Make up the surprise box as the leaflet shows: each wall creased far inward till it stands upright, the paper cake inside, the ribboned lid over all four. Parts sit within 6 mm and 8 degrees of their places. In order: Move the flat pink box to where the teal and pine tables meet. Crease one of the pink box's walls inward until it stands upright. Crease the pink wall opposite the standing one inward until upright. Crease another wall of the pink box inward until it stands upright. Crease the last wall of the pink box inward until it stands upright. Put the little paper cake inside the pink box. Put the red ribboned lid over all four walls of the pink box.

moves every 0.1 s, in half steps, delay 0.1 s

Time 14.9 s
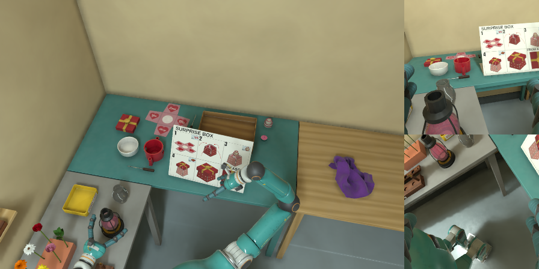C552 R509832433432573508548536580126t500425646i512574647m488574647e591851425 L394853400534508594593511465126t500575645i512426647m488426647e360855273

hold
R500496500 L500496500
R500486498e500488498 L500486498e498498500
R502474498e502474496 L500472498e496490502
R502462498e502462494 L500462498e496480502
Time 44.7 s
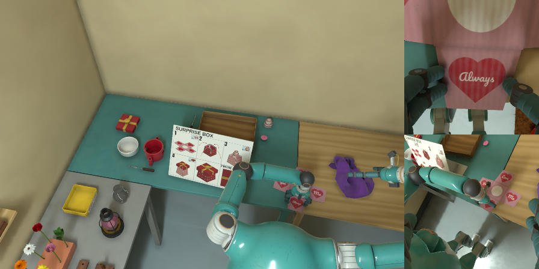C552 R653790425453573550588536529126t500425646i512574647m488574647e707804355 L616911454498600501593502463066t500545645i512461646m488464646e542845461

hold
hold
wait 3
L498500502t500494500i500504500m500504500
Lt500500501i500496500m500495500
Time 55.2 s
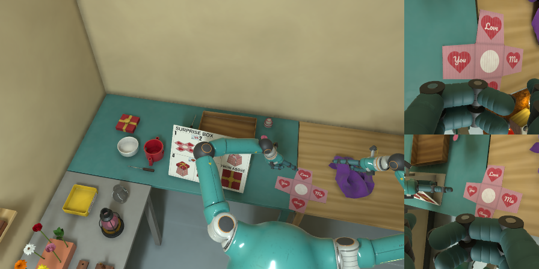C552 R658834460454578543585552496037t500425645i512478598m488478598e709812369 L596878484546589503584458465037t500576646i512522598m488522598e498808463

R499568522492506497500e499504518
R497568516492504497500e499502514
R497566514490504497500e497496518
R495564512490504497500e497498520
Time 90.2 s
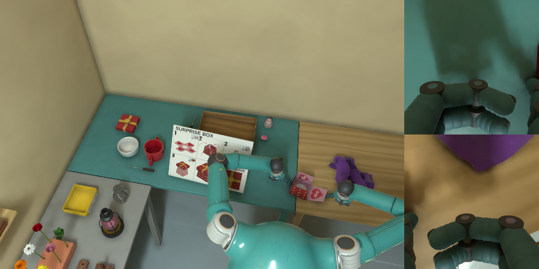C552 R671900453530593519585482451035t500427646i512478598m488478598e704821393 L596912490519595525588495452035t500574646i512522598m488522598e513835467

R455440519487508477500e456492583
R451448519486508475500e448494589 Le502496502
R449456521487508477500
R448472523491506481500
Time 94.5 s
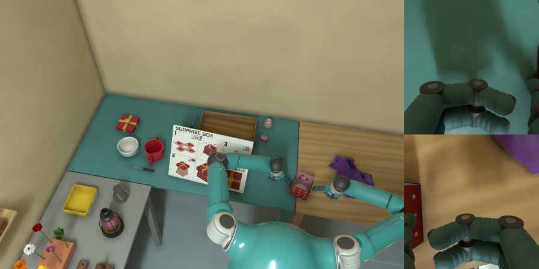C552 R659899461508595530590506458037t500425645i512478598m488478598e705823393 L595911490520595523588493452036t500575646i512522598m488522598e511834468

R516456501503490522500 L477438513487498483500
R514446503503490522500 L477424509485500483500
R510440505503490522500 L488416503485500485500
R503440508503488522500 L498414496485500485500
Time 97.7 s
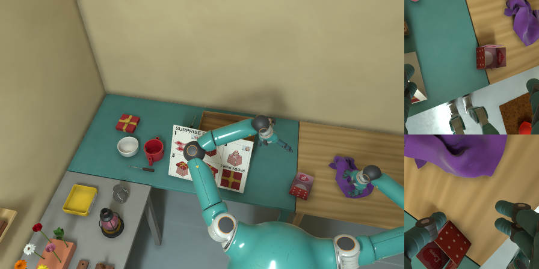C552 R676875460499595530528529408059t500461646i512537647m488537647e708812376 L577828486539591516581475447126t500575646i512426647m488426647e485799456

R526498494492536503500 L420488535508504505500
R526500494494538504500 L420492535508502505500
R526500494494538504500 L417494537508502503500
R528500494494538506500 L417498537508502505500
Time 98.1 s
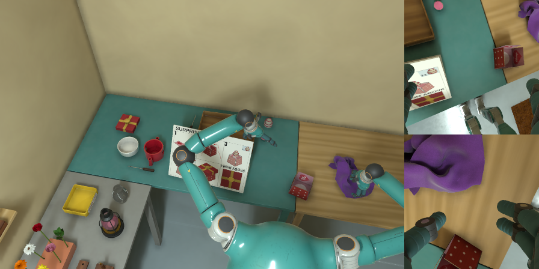C552 R682875459504597525500525403060t500461646i512537647m488537647e708811375 L559826494537591521580480444126t500575646i512426647m488426647e474801451

R528498494494536506500 L419500537508502505500
R528498494496536506500 L421502537508502505500e460500469
R528500494496538506500e498492496 L419504537510502505500e460502469
R527500492496538506500 L420502535510504505500
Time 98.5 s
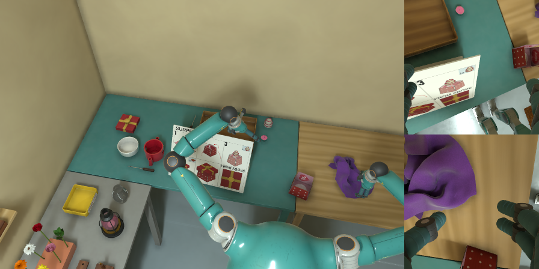C552 R688875457505598519472520406060t500461646i512538647m488537647e708811375 L542826502535590526580486441126t500575646i512426647m488426647e465802445

R526496494496538506500 L419504537508504505500
R528500494496536506500 L419506537508502505500
R528500494498536506500 L419504537508502503500
R529500492497538508500 L419504537508502503500
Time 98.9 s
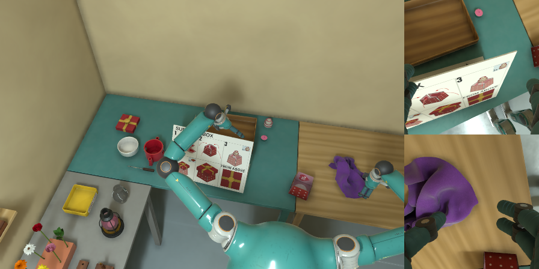C552 R693875456506599516450517415060t500461646i512538647m488538647e708810374 L527827509534590529579490439126t500575646i512426647m488426647e460803441

R529498492497538508500 L421506537508502505500
R526498494500536506500 L428506533510502505500
R522500495500536506500 L436504530510502505500
R516500497499538508500 L450502523508502505500
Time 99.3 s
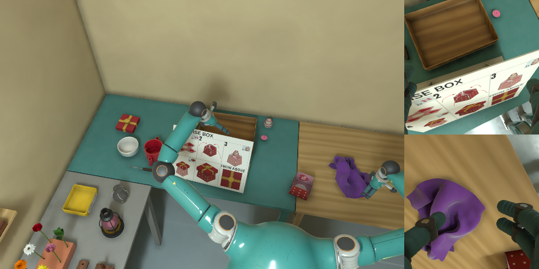C552 R699875454504599513425512435060t500461646i512538647m488538647e708810372 L509828518532588535577497437126t500575646i512426647m488426647e456805436

R512500497499536508500 L467502516506502504500
R508500499500522504500 L481502509506502502500
L494500502
L500500498500500500500
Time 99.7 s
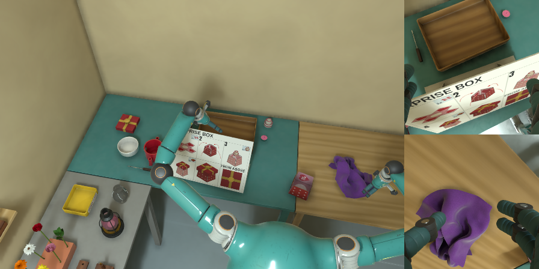C552 R701874454503599513415509449060t500461646i512538647m488538647e708811372 L504828520531587537576500436126t500575646i512426647m488426647e454806435

hold
hold
B502502501
B506506504
B510512507
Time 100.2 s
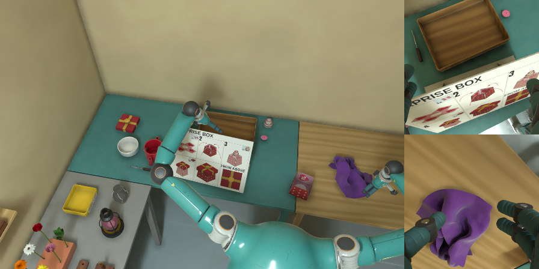C552 R701874454503599513415509448060t500461646i512538647m488538647e708811374 L504828520531587537577500436126t500575646i512426647m488426647e453806436

B514517510
B518520512
B522524514
R500500500 B525528516
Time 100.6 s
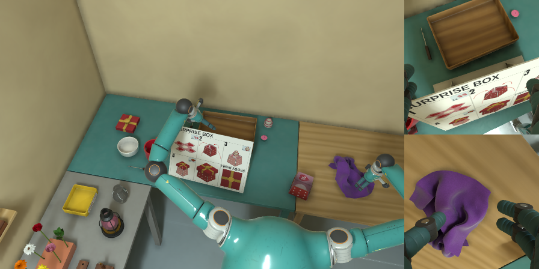C552 R691874466503599513417509445060t500461646i512538647m488538647e700811388 L493828526530587538579500438126t500575646i512426647m488426647e444806441

B528531518
B530534520
B531536521
B532537522
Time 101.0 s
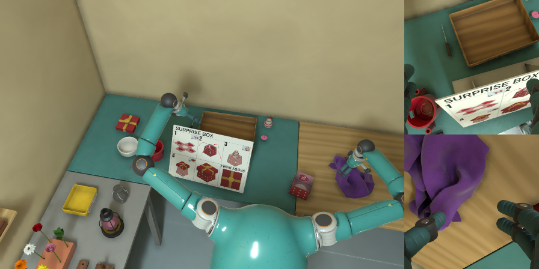C552 R674874488502599513420509441060t500461646i512538647m488538647e687810410 L472828536528587540582500443126t500575646i512426647m488426647e428806449

B533538523
B533538523
B534539522
B533538522
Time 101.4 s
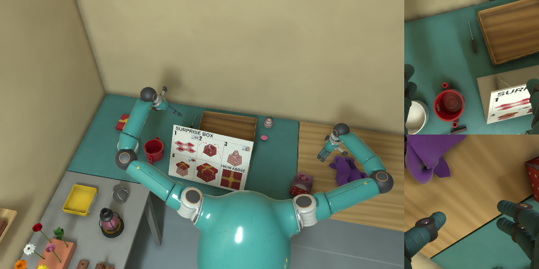C552 R651874512501599513424509436060t500461646i512538647m488538647e669810436 L447828546525587542586500448126t500575646i512426647m488426647e408806456

B532536521
B530534520
L502498499 B527531518
B525528517
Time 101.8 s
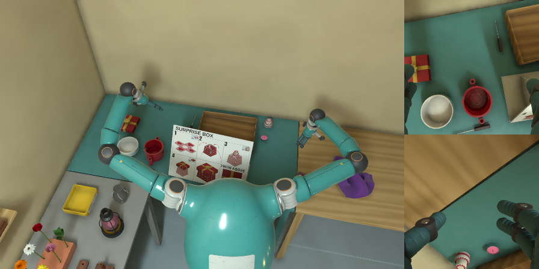C552 R629874533501599513428509431060t500461646i512538647m488538647e652810457 L423829555522587543589500454126t500575646i512426647m488426647e391806462

B522525515
B519521513
B515517510
B511512507
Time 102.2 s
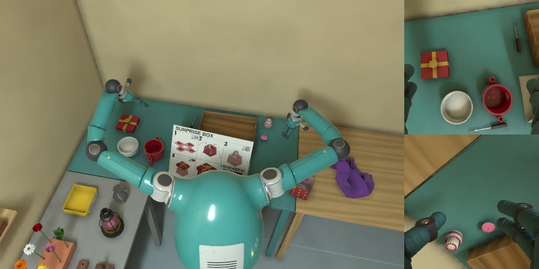C552 R614874546500599513431509428060t500461646i512538647m488538647e643810468 L407829559521587544590500457126t500575646i512426647m488426647e381806465

B507508504
hold
hold
hold
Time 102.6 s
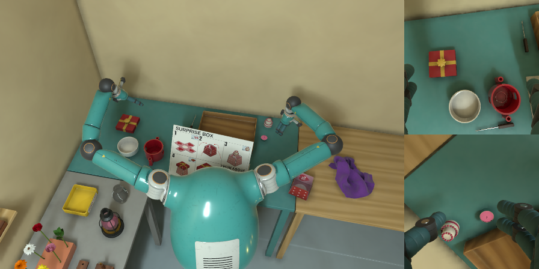C552 R609874550500599513432509427060t500461646i512538647m488538647e638810473 L402829561520587544591500459126t500575646i512426647m488426647e377806466

hold
hold
hold
hold
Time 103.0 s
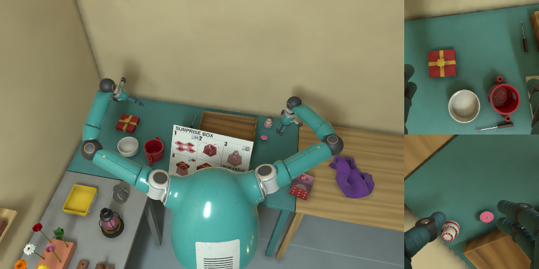C552 R609874550500599513432509427060t500461646i512538647m488538647e638810473 L402828561520587544591500459126t500575646i512426647m488426647e377806466

hold
R494502511499516502500 L491522514500498500500
R486504523499532504500 L480546527500496500500
R477506536498538506500 L472566539500496500500
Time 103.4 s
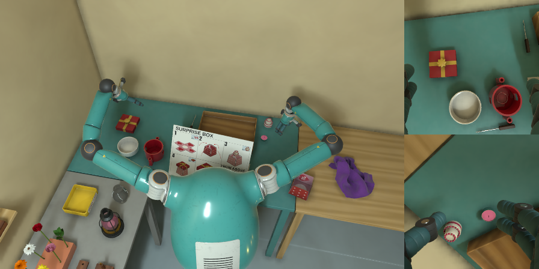C552 R608875552500599513424508435060t500461646i512538647m488538647e637811476 L400833563520588544592500460126t500575646i512426647m488426647e377807467

R473506546498538506500 L465574545500496500500
R471508551498538506500 L464580549500496500500
R469508553498538506500 L464582549500494500500
R469510553498538506500 L464582547
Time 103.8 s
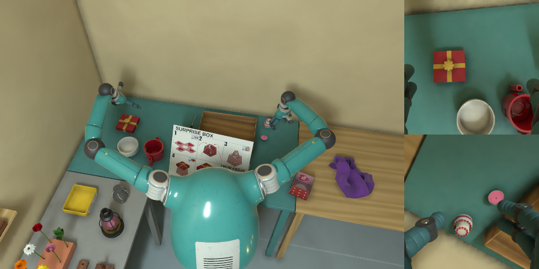C552 R603876561499599511410504456060t500461646i512538647m488538647e633814484 L394848572519588544593499462126t500575646i512426647m488426647e378811471

R472512556498540506500 L465582545502496501500
R476516555498538506500 L468584542502494501500
R481520555498538506500 L472586539
R487526555499538504500 L475590536499496502500
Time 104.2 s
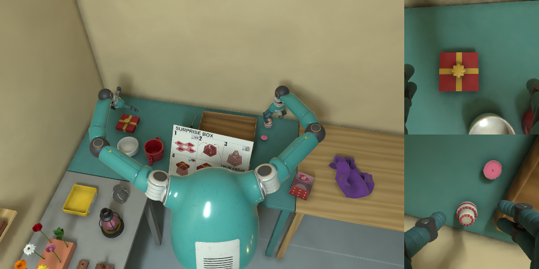C552 R596880574498600510401499488060t500461646i512538647m488538647e624819498 L386868582517587545594499465126t500575646i512426647m488426647e381821481

R494530553499538504500 L479590531499494502500
R501530545500538506500 L482584526
R506530538500536506500 L484574520502496501500
R506524530499522502500 L491558514502494501500
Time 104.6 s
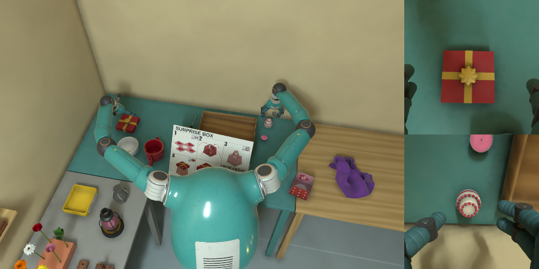C552 R596886584496599509401495516060t500461646i512538647m488538647e616824506 L382886588515588546595500468126t500575646i512426647m488426647e386831487

R505518521500508500500 L495540509
L496522505500498500500
R501504503
hold
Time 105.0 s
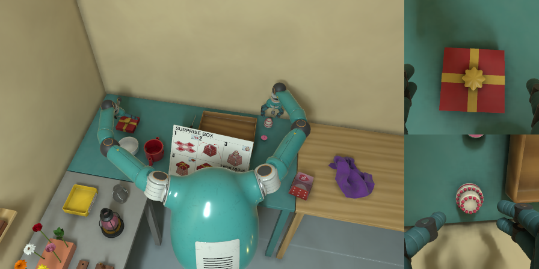C552 R597888587496599509402495519060t500461646i512538647m488538647e613825508 L381892589514587546596500471126t500575646i512426647m488426647e387833489

R500500500
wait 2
R502512501t500505500i500495500m500495500 L506514502t500498501i500502501m500502501
R502528501 L508532503t500491503i500507503m500508503
R502548507t500505500i500495500m500495500 L507552505t500497501i500503501m500503501
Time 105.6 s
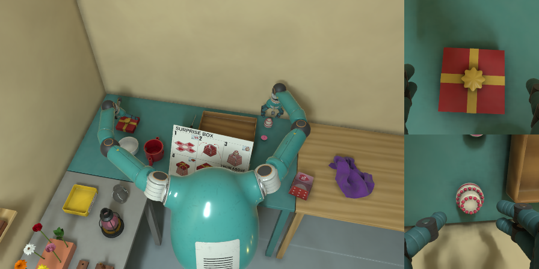C552 R597891587497599509402495519054t500464646i512535647m488535647e613827508 L382895589514588546596500471126t500572647i512428648m488428648e388835489

R502556511t500505500i500495500m500495500 L504560506500498500500t500490503i500508502m500508502
R504554512t500508498i500494499m500494499 L502560505t500484504i500513503m500512503
R502542511t500503500i500498500m500498500 L501548504t500482503i500513503m500513503
R502528507t500509498i500493499m500493499 L501534503t500510496i500493497m500493497
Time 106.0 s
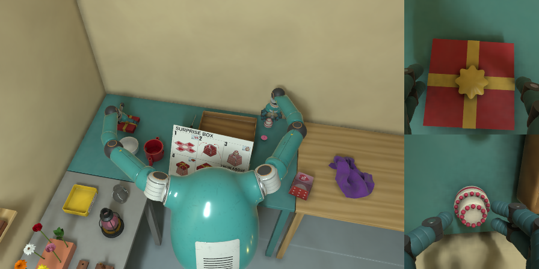C552 R597902589496600509402495519042t500471645i512529646m488529646e609833510 L383906591515587547596499471105t500561650i512440651m488437650e391841491

R501518504t500498501i500501501m500501501 L498528499t500515494i500488496m500490496
Ri500501500m500501500 L498520499t500515494i500487496m500489496
R499502502 Lt500505498i500494498m500495499
Li500498499m500499500
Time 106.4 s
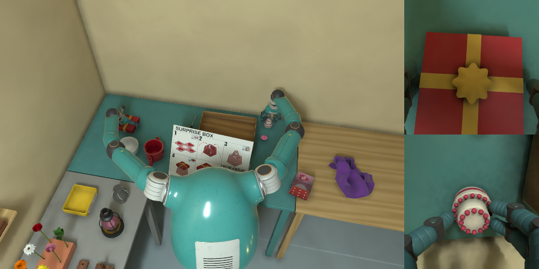C552 R597904590496599509402495519043t500470646i512529646m488529646e608834511 L383910591514588546596500471126t500575644i512428647m488426646e392843492

Lt500498501
Lm500502500
Lm500501500
Rt500505500i500496500m500496500 L500500500t500494500i500506500m500505500
Lm500505500
Rt500505500i500496500m500496500 Lt500495500i500505500m500505500
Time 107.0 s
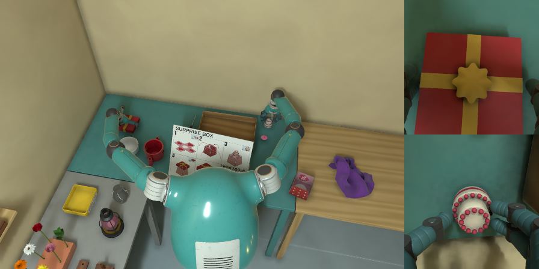C552 R598904590496599509402495519040t500471646i512528646m488528646e608834511 L383910591514588546596500471122t500570645i512431647m488431647e392843492

Rt500505500i500496500m500496500 Lt500497500i500505500m500504500
Rt500505500i500496500m500496500 Lt500497500i500505500m500504500
Rt500505500i500496500m500496500 Lt500497500i500505500m500504500
Rt500500499i500501500m500496500 Lt500497500i500505500m500504500
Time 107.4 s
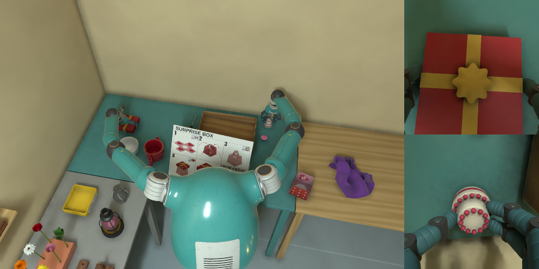C552 R598904590496599509402495519031t500476646i512524647m488524646e608834511 L383910591514588546596500471111t500566645i512438647m488437647e392843492

Rt500503499i500498500m500499500 Lt500501500i500499500m500504500
Rt500506498i500496499m500497499 Li500499500m500500499
Rt500505499i500497499m500499499 Lt500496501i500503500m500501500
Lt500493502i500506501m500502501
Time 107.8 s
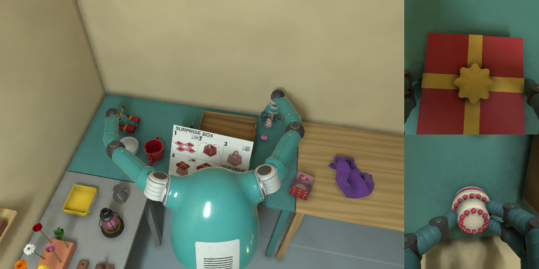C552 R598904590496599509402495519030t500477646i512524647m488523647e608834511 L383910591514588546596500471111t500567645i512438646m488439646e392843492

Lm500504501
Rm500497499 Lt500494501i500506501m500506501
hold
Lm500505501
Ri500496499
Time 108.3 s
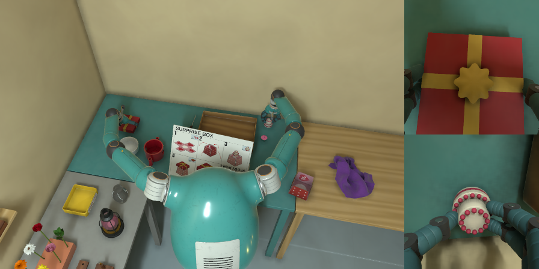C552 R598904590496599509402495519030t500477646i512524646m488523646e608834511 L383910591514588546596500471108t500565646i512440647m488439647e392843492

Rt500504499
R500494500 L500494500
R499482497 L500482500
R499466491 L501464498e487472493
R497454484m500497500e522462485 L504448495
R495446471500494500500t500505499e533458478 L508430490
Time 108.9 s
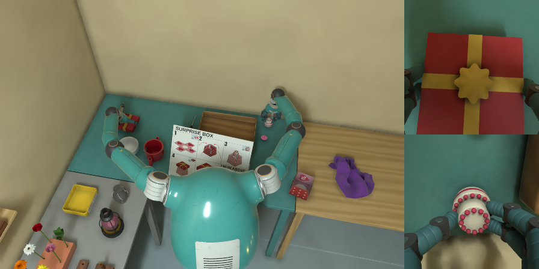C552 R597900589497599510402495519030t500477646i512524646m488523646e611830509 L383905590514588546596500471108t500565646i512440647m488439647e389838490

R492444457500482500500 L508412488500498500500
R492452457500472500500 L509402486
R495464471500466500500 L512396485
R499474478498462499500 L512400485
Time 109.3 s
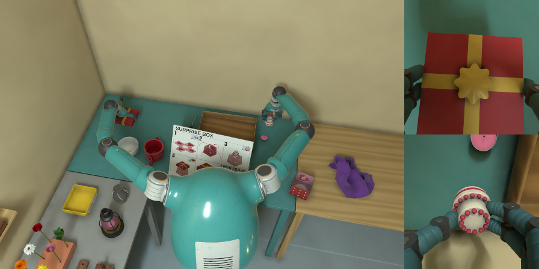C552 R596889581496599510400495504029t500478646i512524646m488523647e619823503 L385886588513588547596500472108t500565646i512440647m488439647e384827485

R501472479499460502500m500496499 L512400485501498498500
R500468477499460502500 L514400484
R501468473500462500500 L517400481
R501470473500462500500 L523404478
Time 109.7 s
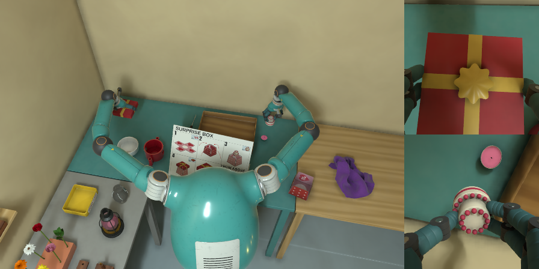C552 R596882576493599507403495475029t500478646i512524646m488523647e622820500 L387864584513587547596500473108t500565646i512440647m488439647e382818481

R504470472500462500500 L528404476500498500500
R504472472500462500500 L538410471
R504474470500460500500 L548418466498498499500
R506478466500460500500 L560432462e497464478
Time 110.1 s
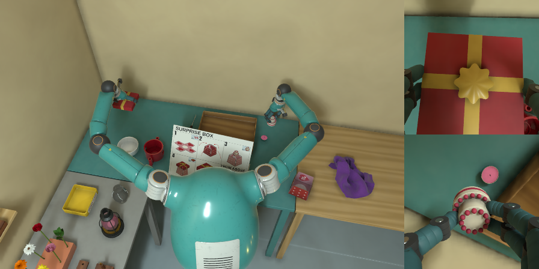C552 R596876570491599505414495449029t500478646i512524646m488523646e626818495 L394844579512587547597500474108t500565646i512440647m488439647e381811478

R506482464498462499500 L570444457e494472475
R511486463498462499500 L579458451e493478476
R511492462500462500500 L584470449500498500500
R514494460500462500500 L586478450501498498500
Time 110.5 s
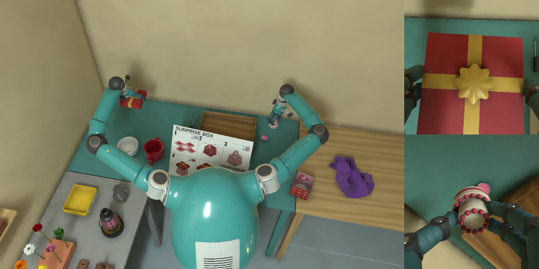C552 R598873562490600502433495426029t500478646i512524646m488523646e630815489 L410833569512588547597500475108t500565646i512440647m488439647e380805473

R514498460500462500500 L587484450
R513498462500462500500 L589490451
R513498462500462500500 L589492451498498499500
R513500464500462500500 L587494450
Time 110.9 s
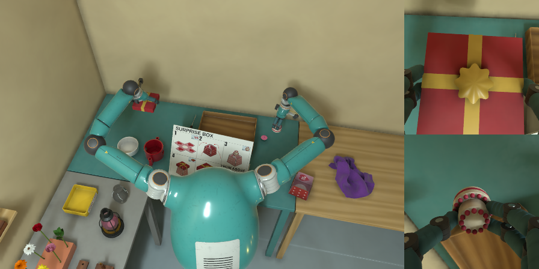C552 R601872554490600499456495410029t500478646i512524646m488523646e634814483 L428830558511587548597500476108t500565646i512440647m488439647e380803472

R511500468500462500500 L585494451
R509500474500462500500 L575496456
R507500479500462500500 L561496466
R505500487500470500500 L540498478499498497500
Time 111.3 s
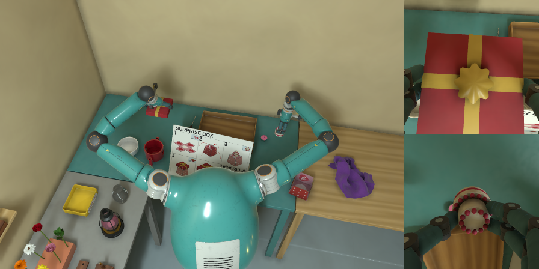C552 R603872547491600497484495401029t500478646i512524646m488523646e636813479 L445828548510587548597501477108t500565646i512440647m488439647e383801476

hold
R500500500498496499500 L503500497
hold
hold
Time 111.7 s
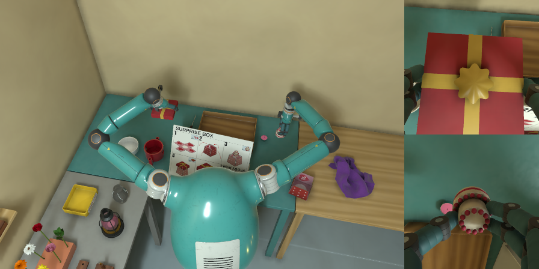C552 R604872546491600495494495400029t500478646i512524646m488523646e636813479 L449828546511587547598500478108t500565646i512440647m488439647e384801477

B499499499
B496496497
B492491494
L503498499 B488486491
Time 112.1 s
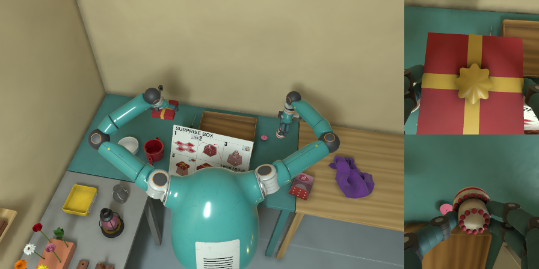C552 R605872545492600495493494400029t500478646i512524646m488523646e639813476 L450828545511588547597499478108t500565646i512440647m488439647e386801476

B484482487
B480478484
B477474482
B474471480
